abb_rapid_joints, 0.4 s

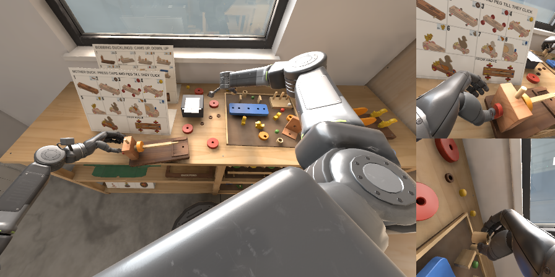R joints 87 45 -118 67 35 -57 57, 613 -493 77, -5 -61 -79, 98 -19 8, 23, tips 15 28 124, 21 66 125, 3 66 125, -12 60 122, -28 63 109. L joints 43 44 -53 78 107 -43 -1, 523 153 63, -23 -71 -67, -95 31 0, 41, tips 15 -19 124, 21 -75 125, 4 -75 125, -12 -75 122, -27 -77 110. Torso joints 324. Base. Head -27 55. Camera 66 -33 603, 49 -26 -83, -46 -89 1
T_ROB_R: MoveAbsJ [87.2,44.6,-118.1,67.3,35.1,-57.0,56.7], vmax, fine, tool0;
T_ROB_R: g_MoveTo 22.7;
T_ROB_R: Set_thumb [15.2,28.3,124.1];
T_ROB_R: Set_index [21.1,65.7,125.3];
T_ROB_R: Set_middle [3.5,66.2,124.9];
T_ROB_R: Set_ring [-12.2,60.3,121.5];
T_ROB_R: Set_little [-27.9,62.8,108.8];
T_ROB_L: MoveAbsJ [43.3,44.2,-52.7,78.0,107.1,-43.5,-0.7], vmax, fine, tool0;
T_ROB_L: g_MoveTo 40.6;
T_ROB_L: Set_thumb [14.9,-19.0,123.8];
T_ROB_L: Set_index [21.1,-74.7,125.2];
T_ROB_L: Set_middle [4.1,-74.6,125.1];
T_ROB_L: Set_ring [-12.4,-75.1,121.7];
T_ROB_L: Set_little [-27.5,-77.0,109.5];
Set_torso [323.9];
Set_base [0.0,0.0,0.0];
Set_head [-27.2,55.5];

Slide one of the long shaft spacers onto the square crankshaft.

T_ROB_R: MoveAbsJ [92.3,52.4,-111.0,82.3,47.4,-63.0,58.3], vmax, fine, tool0;
T_ROB_R: g_MoveTo 8.2;
T_ROB_R: Set_thumb [15.2,37.3,122.1];
T_ROB_R: Set_index [21.1,59.7,124.3];
T_ROB_R: Set_middle [3.7,63.2,123.9];
T_ROB_R: Set_little [-27.8,62.7,108.9];
T_ROB_L: MoveAbsJ [43.2,44.2,-52.8,78.1,107.0,-43.2,-0.5], vmax, fine, tool0;
T_ROB_L: g_MoveTo 39.9;
T_ROB_L: Set_thumb [17.0,-19.3,123.7];
T_ROB_L: Set_index [21.9,-74.2,125.4];
T_ROB_L: Set_ring [-12.4,-75.6,121.6];
T_ROB_L: Set_little [-27.5,-76.9,109.5];
Set_base [0.0,-0.1,0.0];
Set_head [-27.3,55.4];
